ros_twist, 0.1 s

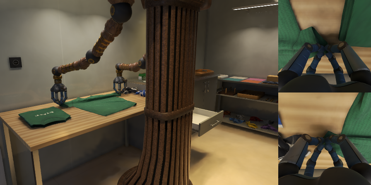R 784 -325 840, 0 0 -100, 71 71 0, 8, tips 0 -14 174, 13 0 173, 0 14 173, -12 0 173. L 821 330 844, 0 0 -100, -70 71 0, 5, tips 0 13 174, 9 -1 172, 2 -12 173, -13 1 173. Base. Camera -834 1048 1319, 68 -70 -22, -72 -69 0

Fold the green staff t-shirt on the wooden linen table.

right_twist: {linear: {x: 0.002, y: 0.001, z: -0.028}, angular: {x: 0.00, y: 0.00, z: 0.00}}
right_gripper: {position: 0.000}
right_thumb: {thumb_x: 0.000, thumb_y: 0.000, thumb_z: 0.000}
right_index: {index_x: 0.000, index_y: 0.000, index_z: 0.000}
right_middle: {middle_x: 0.000, middle_y: 0.000, middle_z: 0.000}
right_ring: {ring_x: 0.000, ring_y: 0.000, ring_z: 0.000}
left_twist: {linear: {x: 0.001, y: -0.011, z: -0.043}, angular: {x: 0.00, y: 0.00, z: 0.00}}
left_gripper: {position: 0.000}
left_thumb: {thumb_x: 0.000, thumb_y: 0.000, thumb_z: 0.000}
left_index: {index_x: 0.000, index_y: 0.000, index_z: 0.000}
left_middle: {middle_x: 0.000, middle_y: 0.000, middle_z: 0.000}
left_ring: {ring_x: 0.000, ring_y: 0.000, ring_z: 0.000}
cmd_vel: {linear: {x: 0.000, y: 0.000}, angular: {z: 0.00}}
